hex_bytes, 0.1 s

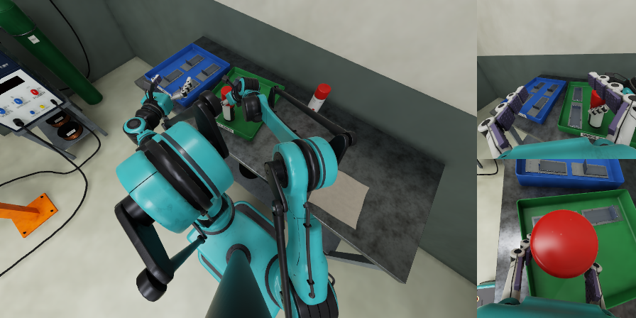R -55 660 628, -36 79 49, 80 0 60, 64. L -236 447 538, 24 7 97, 97 -11 -23, 116. Camera 786, 0 91 42, 100 0 0

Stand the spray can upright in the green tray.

800800800800800800983800800800800800800000
